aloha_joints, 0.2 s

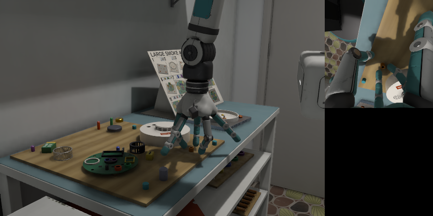R joints 15 34 134 0 12 26, 403 -92 34, 0 0 -100, 75 -66 0, 47, tips 0 -31 146, 112 -36 130, 18 26 147, -18 25 147, -113 -37 129. Torso joints 753. Base. Camera 187 655 326, 38 -90 -23, -92 -39 0
[0.265, 0.586, 2.338, 0.005, 0.213, 0.457, 0.29, 0.000, -0.031, 0.146, 0.112, -0.036, 0.130, 0.018, 0.026, 0.147, -0.018, 0.025, 0.147, -0.113, -0.037, 0.129, 0.753, 0.000, 0.000, 0.000]

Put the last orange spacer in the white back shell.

[0.276, 0.550, 2.322, 0.002, 0.267, 0.335, 0.23, 0.000, -0.023, 0.146, 0.113, -0.036, 0.129, 0.014, 0.020, 0.147, -0.015, 0.020, 0.147, -0.112, -0.037, 0.130, 0.753, 0.000, 0.000, 0.000]
